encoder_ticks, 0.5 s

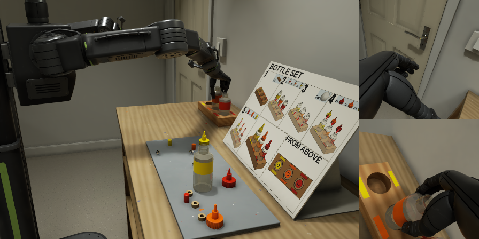R joints 99 22 -113 70 78 -45 44, 680 -86 94, 2 -2 -100, 97 26 1, 39, tips 13 9 105, 20 61 105, 6 60 105, -9 36 47, -18 35 43. L joints 108 90 -98 126 -124 50 -68, 523 331 254, 55 -57 -61, -72 -70 0, 81, tips 13 10 103, 18 -89 104, 3 -90 105, -11 -90 102, -24 -88 86. Torso joints 693. Base. Camera 3 -1088 406, 42 85 -33, 89 -45 0
3178,2295,763,2846,2936,1536,2544,39,13,9,105,20,61,105,6,60,105,-9,36,47,-18,35,43,3276,3070,937,3483,636,2617,1273,81,13,10,103,18,-89,104,3,-90,105,-11,-90,102,-24,-88,86,693,0,0,2048

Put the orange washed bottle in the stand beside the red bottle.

3166,2292,763,2838,2931,1546,2538,25,13,14,105,20,59,105,6,57,104,-9,36,47,-18,35,42,3276,3070,936,3482,636,2617,1273,81,13,10,103,18,-89,104,3,-90,105,-11,-90,102,-24,-88,86,693,0,0,2048
